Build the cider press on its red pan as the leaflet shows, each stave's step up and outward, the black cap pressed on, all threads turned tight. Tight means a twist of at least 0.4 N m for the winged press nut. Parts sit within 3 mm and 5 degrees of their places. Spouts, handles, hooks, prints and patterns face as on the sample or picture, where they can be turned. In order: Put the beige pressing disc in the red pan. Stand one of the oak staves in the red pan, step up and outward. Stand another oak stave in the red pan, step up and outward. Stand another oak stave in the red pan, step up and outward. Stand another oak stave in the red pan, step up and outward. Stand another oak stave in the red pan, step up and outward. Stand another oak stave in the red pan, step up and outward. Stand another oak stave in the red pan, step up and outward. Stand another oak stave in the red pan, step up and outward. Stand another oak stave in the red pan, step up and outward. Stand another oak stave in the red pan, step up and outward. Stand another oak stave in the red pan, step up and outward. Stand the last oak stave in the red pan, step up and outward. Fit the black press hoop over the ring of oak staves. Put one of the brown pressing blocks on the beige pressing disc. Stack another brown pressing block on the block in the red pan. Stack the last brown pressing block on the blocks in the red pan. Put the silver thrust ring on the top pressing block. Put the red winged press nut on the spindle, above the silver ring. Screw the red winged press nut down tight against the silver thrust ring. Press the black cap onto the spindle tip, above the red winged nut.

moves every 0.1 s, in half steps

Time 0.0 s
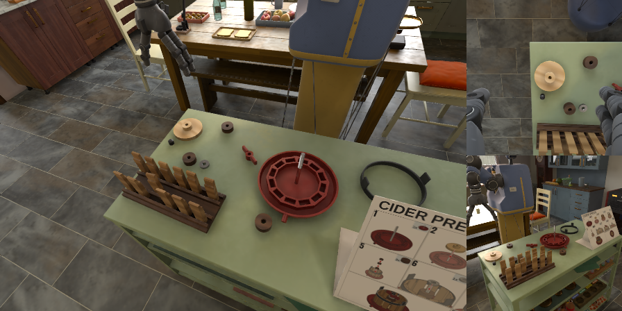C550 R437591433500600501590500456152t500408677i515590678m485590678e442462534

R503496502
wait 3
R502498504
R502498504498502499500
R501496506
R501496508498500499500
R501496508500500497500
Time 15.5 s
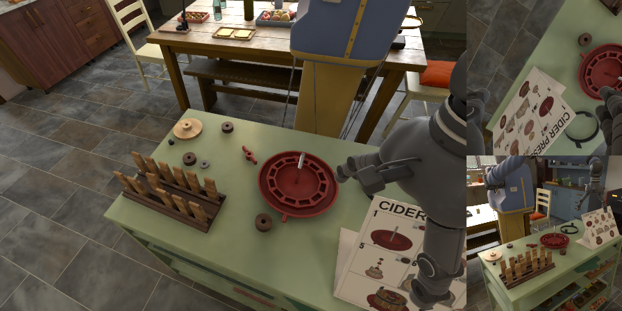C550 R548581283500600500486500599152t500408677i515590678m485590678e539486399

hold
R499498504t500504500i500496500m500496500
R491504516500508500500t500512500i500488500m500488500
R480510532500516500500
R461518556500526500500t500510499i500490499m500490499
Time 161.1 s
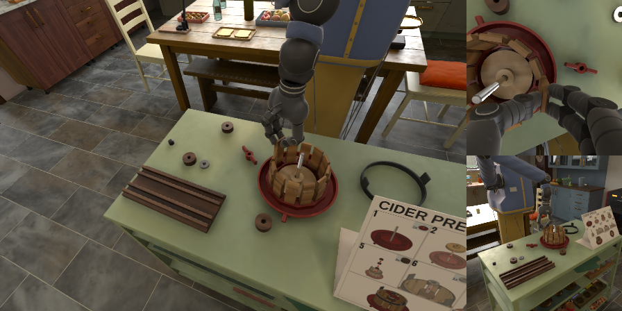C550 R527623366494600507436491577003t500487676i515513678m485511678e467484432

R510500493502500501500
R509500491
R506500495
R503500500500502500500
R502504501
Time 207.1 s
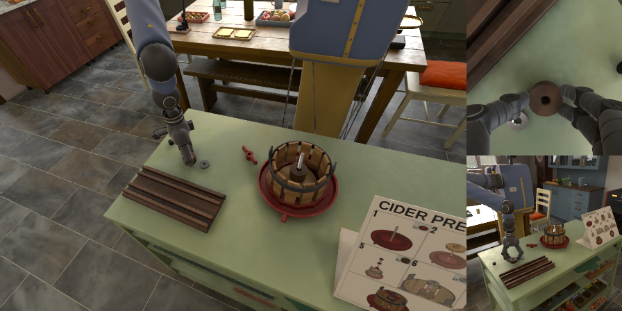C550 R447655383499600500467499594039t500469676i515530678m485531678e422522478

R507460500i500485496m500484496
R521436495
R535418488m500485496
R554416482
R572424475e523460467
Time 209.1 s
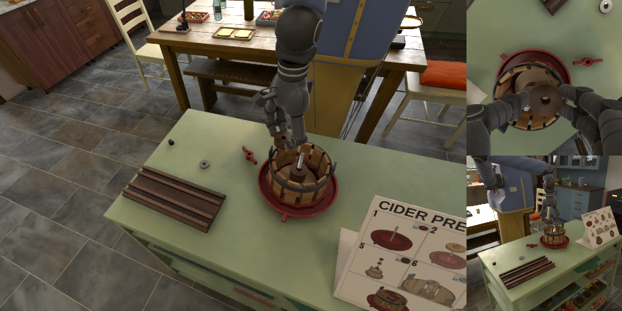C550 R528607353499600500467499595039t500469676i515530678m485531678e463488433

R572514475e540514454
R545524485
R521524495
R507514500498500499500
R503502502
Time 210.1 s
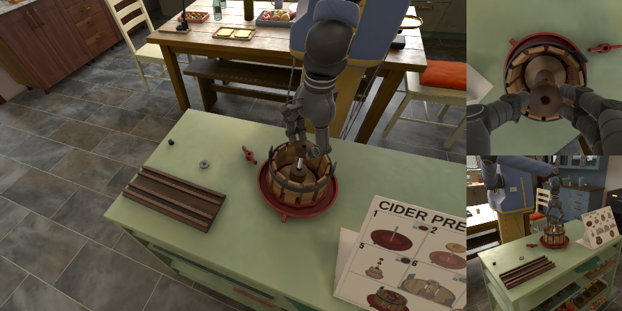C550 R539612349499600500467500594039t500469676i515530678m485531678e469492426

R503510500
R503508500
R504506501
R503506502
R503504502
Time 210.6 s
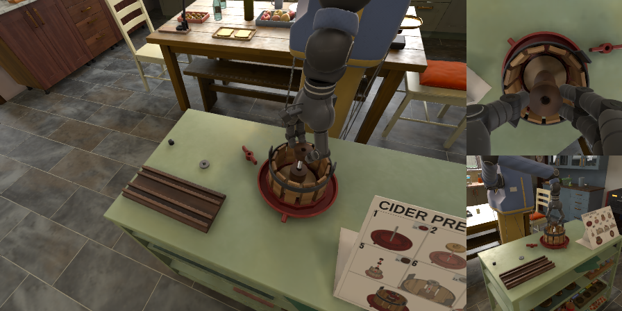C550 R539615349499600501467499594039t500469676i515530678m485531678e470493424

hold
hold
R503518500
R503542500
R502558501
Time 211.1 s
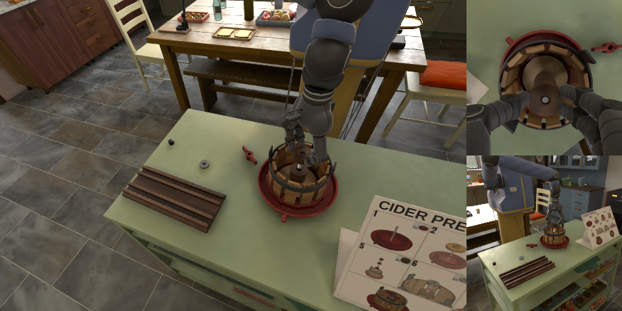C550 R539620349499600501467499594039t500469676i515530678m485531678e469497423

R502560501
R502548501e499528487
R503528502
R503510502
hold
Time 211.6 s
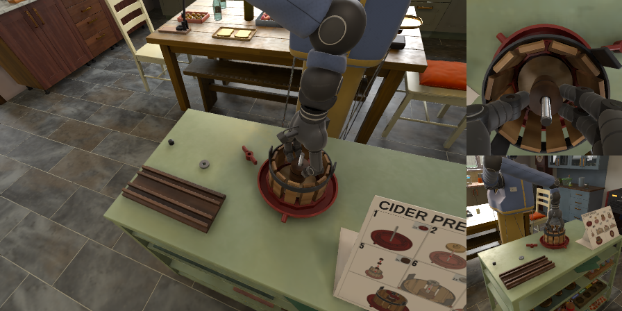C550 R539631349498600501467499594039t500469676i515530678m485531678e469503420

hold
hold
Rt500510497i500492498m500492498
Rt500499500i500499500m500499500
Rt500499500i500501500m500501500
Rt500498500i500503500m500503500
Ri500502500m500502500
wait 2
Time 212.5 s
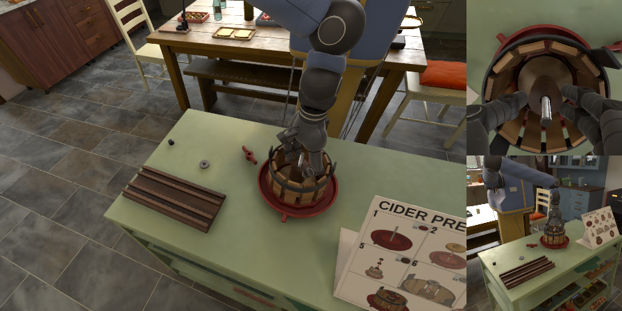C550 R539631349499600501467499594045t500466676i515533678m485534678e469503420

hold
R502482501
R502464501
R503444502i500501500
R503432502
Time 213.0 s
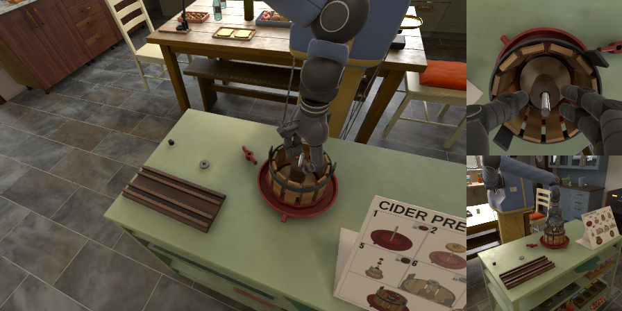C550 R539624349499600500467499594045t500466676i515533678m485534678e469499422

R504430501t500499500
R503438500i500501500
R503456500
R503476500
R503490502
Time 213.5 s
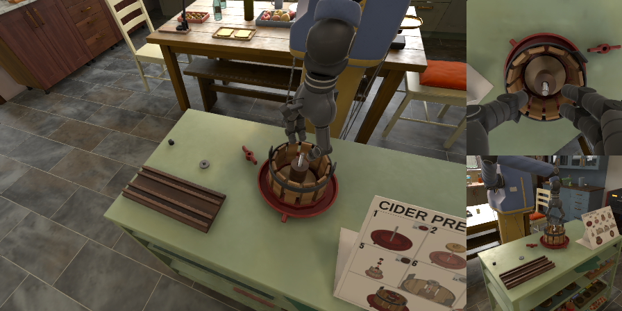C550 R539611349499600500467499594046t500465676i515534678m485534678e469492426

hold
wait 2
Rt500497502i500503501m500503501
Rt500483505i500516504m500517504
Rt500468505i500533504m500534504
Rt500455501i500548500m500548500
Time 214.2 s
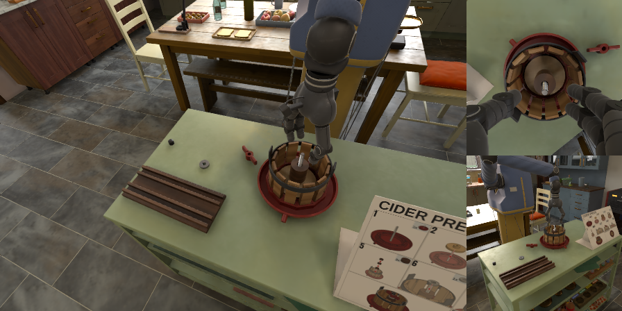C550 R539611349499600501467499594079t500449681i515550682m485550682e470491426

Rt500462497m500536497
Ri500525495m500524495
Rt500487496m500511497
Rt500493497
Rt500497498
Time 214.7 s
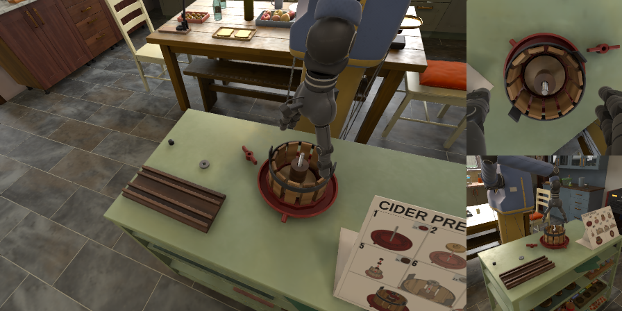C550 R539611349499600501467499594152t500408677i515590678m485590678e470491426

R494502501t500508500i500492500m500491500
R480508501t500513500i500488500m500488500e491504506
R456516503t500512500i500489500m500489500
R433524504t500509499i500490499m500490499
R415534506t500507500i500489500m500489500
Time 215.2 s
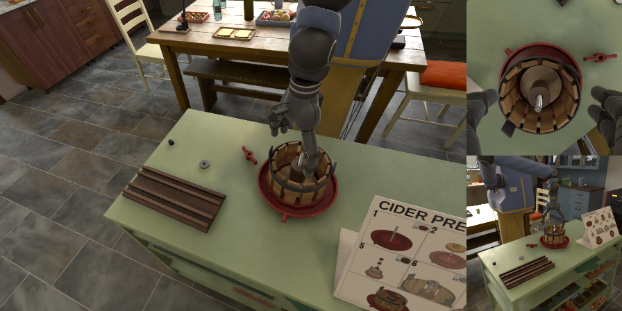C550 R529615350499600501467499594132t500422677i515576678m485576679e464493429

R408538506t500506500i500489500m500489500
R407538507t500506500i500488500m500489500e455524532
R406538512t500507500i500489500m500489500
R408536519t500507500i500489500m500489500
R409538524t500508500i500488500m500489500
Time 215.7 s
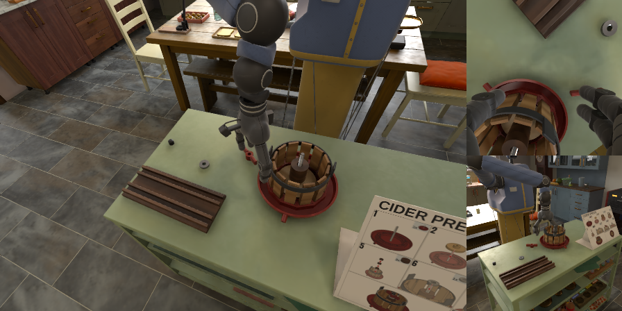C550 R503626352499600501467499594104t500432677i515559678m485559678e451500439

R411540532t500509500i500488500m500489500
R413540539t500509499i500488495m500488496e453524550
R416538546t500509500i500488489m500488491e453524553
R420536551t500509500i500487483m500488485e452526557
R424538556t500509500i500489487m500488486e454528558
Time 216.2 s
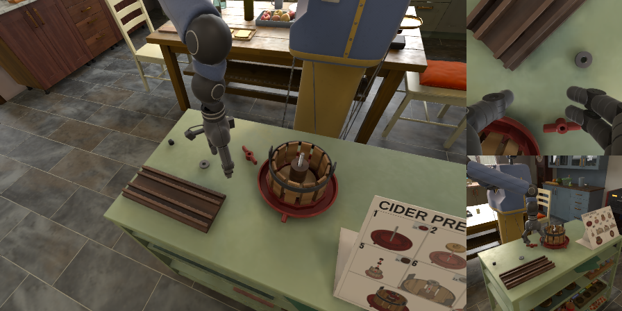C550 R479637363499600501467499594071t500446677i515538667m485539669e438506453

R424542556t500511493i500497493m500496493e456530559
R433544550t500512488i500498498m500497496e461534551
R443548543t500512484m500498498e460550550
R460544533t500510491i500498499m500500499e466558537
R479534519t500505500i500495498m500497498
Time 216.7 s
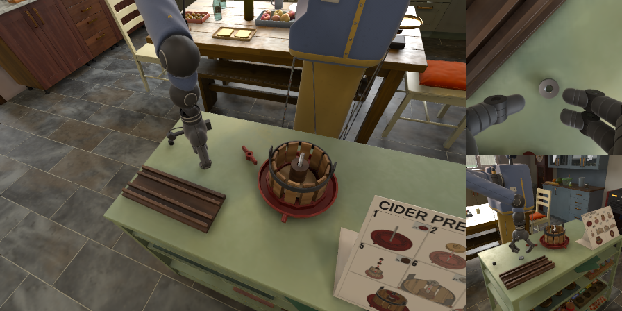C550 R462650376499600501467499594046t500464661i515532660m485532660e427517467

R494518508t500498502i500499500m500499500
R500506503t500500496
Rt500501496
Rt500504497i500497499m500496499
Rt500501499i500501500m500501500
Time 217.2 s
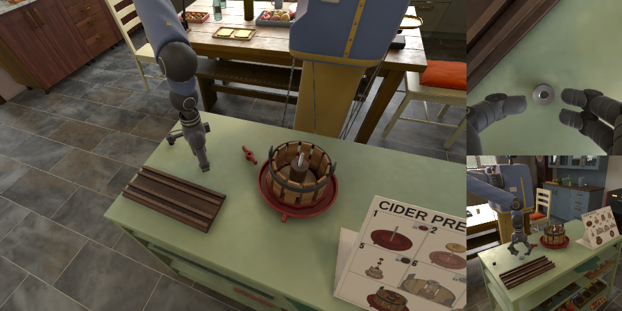C550 R461653377499600501467499594041t500467659i515530660m485530660e427519468

R503504500m500501500
R503516500498500499500
R504526501
R504532501
R503528500
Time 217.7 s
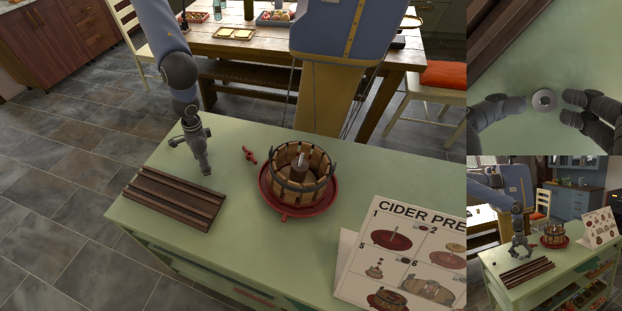C550 R461660377500600500467499594043t500466659i515532660m485532660e426523467

R502518501
R502506501
hold
hold
Rt500506500i500495500m500495500
hold
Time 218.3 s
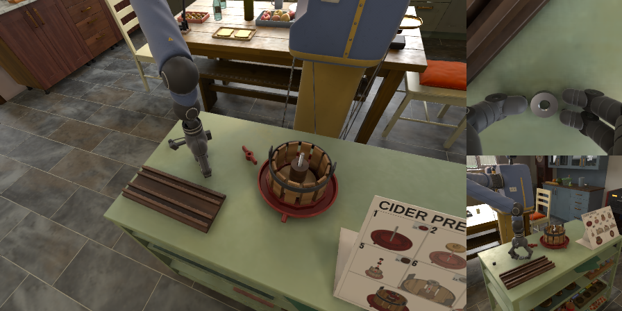C550 R461661377499600500467500594041t500468659i515531660m485531660e426524466

Ri500495500m500495500
Rt500503500i500495500m500495500
Rt500502500i500495500m500495500
Rt500502500i500495500m500495500
Rt500498500i500495500m500500501
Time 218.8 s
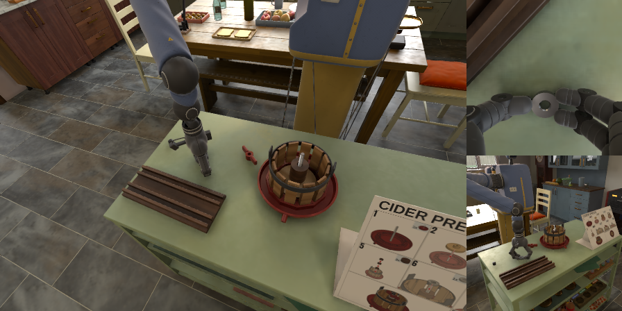C550 R461661377499600500467500594028t500473659i515523660m485524660e426524466

Ri500495500m500501500
Ri500499500
Rt500505498i500499499m500496499
Rt500508497i500498498m500494498
Rt500506498m500496499
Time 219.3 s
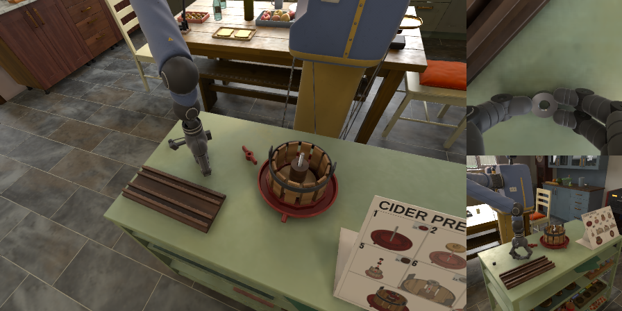C550 R461661377500600500467500594026t500474658i515521660m485523660e426524466

Rt500505498i500496498m500496498
Rt500506498m500495498
Ri500495498
Rt500507497i500494497m500493497
Rt500508497i500493497
R504488501
R504472501m500492497
R508448499
R517424497e507460505
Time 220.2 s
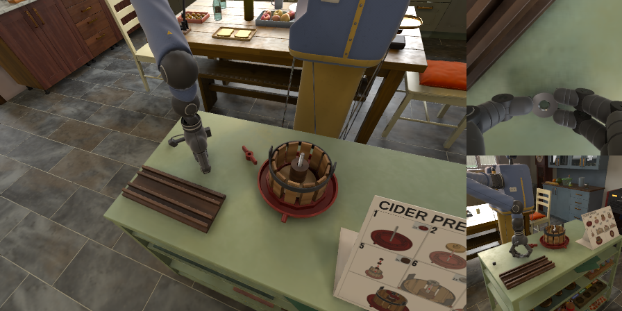C550 R461656376500600500467500594025t500474658i515521660m485523660e426522468

R533410491t500508497i500492497
R550408484t500509496i500491496m500491496
R567418479
R576430475
R584438471e534466455
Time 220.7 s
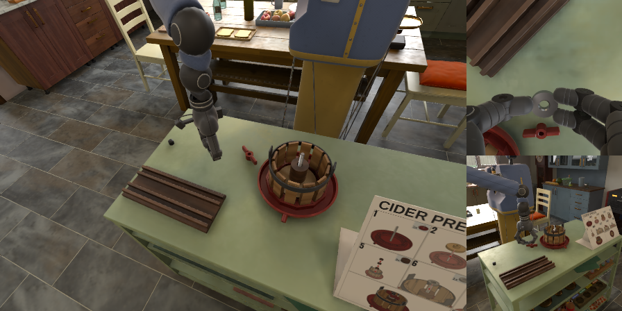C550 R475634372499600499467500594025t500474658i515521660m485523660e431510463

R590448470e539468449
R594452468e540472447
R595458469
R595460469
R595460469
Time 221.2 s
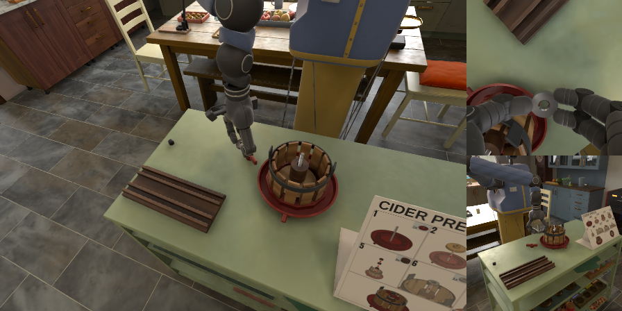C550 R500622363499600500467500594025t500474658i515521660m485523660e443501449

R598460469e548482446
R596464468e550482447
R599466467e555478446
R601472468e571456448
R594486471498500499500e568464452
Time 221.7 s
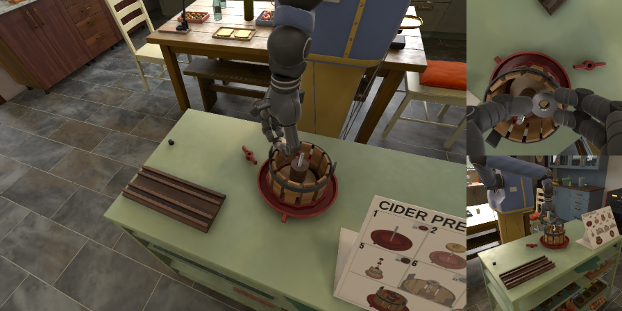C550 R526614354499600500467500594025t500474658i515521660m485523660e460493433

R582504475e552494454
R555518480
R530524489
R511520498
hold
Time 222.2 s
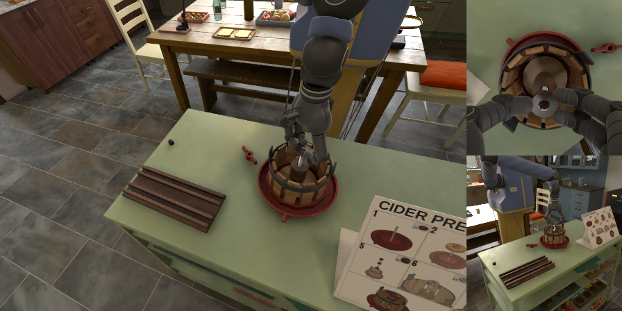C550 R538618349499600500467500595025t500474658i515521660m485523660e469494425

hold
hold
R503498502
Rt500509497m500490495
hold
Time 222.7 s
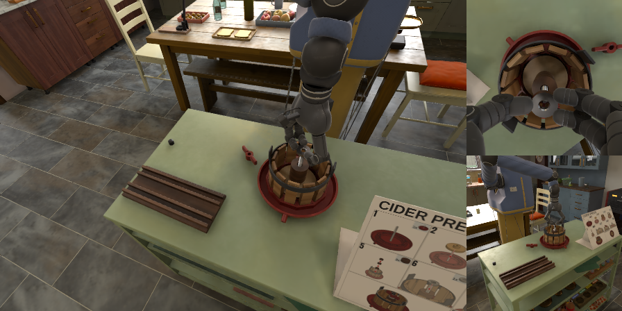C550 R539618350500600499467501594025t500474658i515521660m485523660e468494425

R502498501
hold
hold
R503498502
R503502502501500498500
R502504501
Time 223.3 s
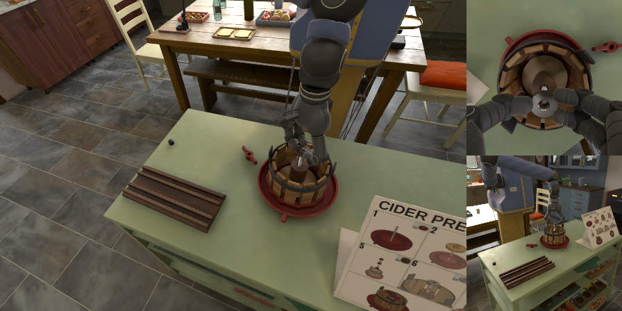C550 R539619350500600500467500594025t500474659i515520660m485522660e468495425

R502506501
R504508501
R504508501
R502506501
R502504501
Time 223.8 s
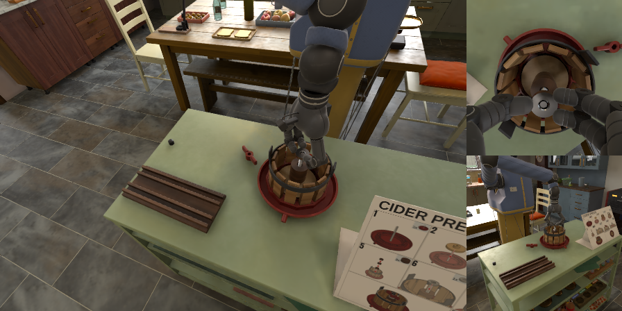C550 R538621350500600500467500594025t500474659i515520660m485522660e468496424

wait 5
R504496501
hold
hold
hold
R502522501
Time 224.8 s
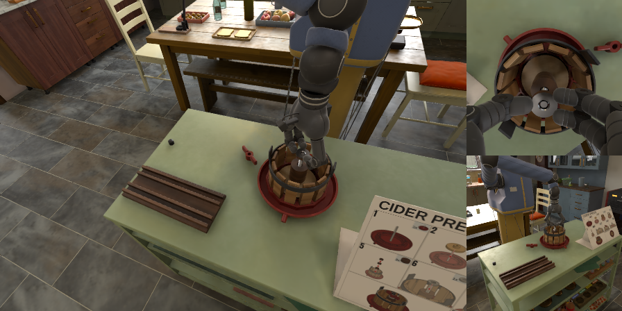C550 R539621350500600500467500594025t500474659i515520660m485522660e468497424

R502546501
R503550500
R503534500
R503516502
R503502502
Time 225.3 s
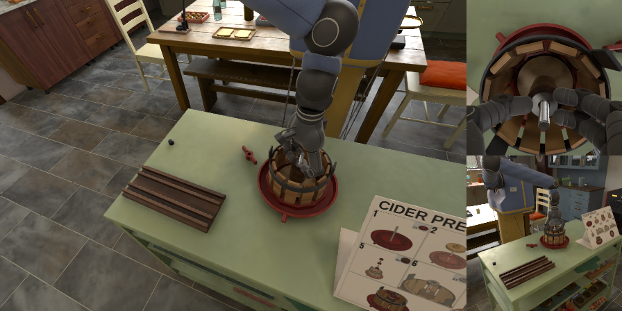C550 R539632350500600500467500594025t500474659i515520660m485522660e467503421

hold
hold
Rt500507497i500493496m500492496
Rt500502499i500498499m500497499
Rt500499500i500501500m500501500
Rt500498500i500502500m500502500
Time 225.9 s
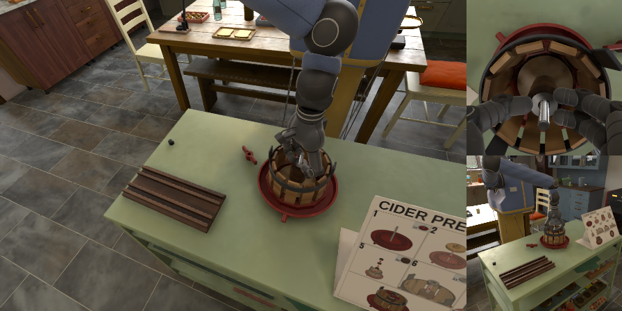C550 R539632350500600500467500594026t500473659i515521660m485523661e467503421

Rt500497500i500504500m500504500
Rt500496500i500504500m500504500
Rt500498500i500505500
Rt500501500
hold
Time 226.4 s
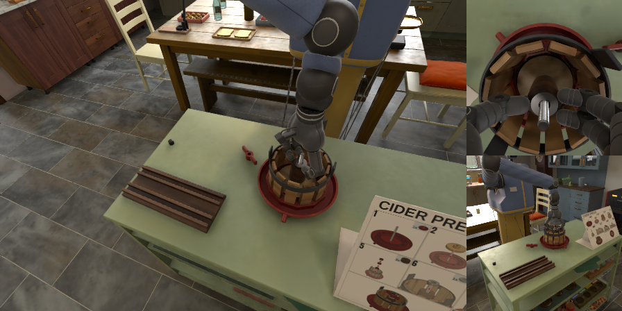C550 R539632350500600500467500594034t500471659i515527660m485527661e467503421

hold
R503480502e502488504
R503462502e504476508
R502440501e502468514
R502430501e501466516
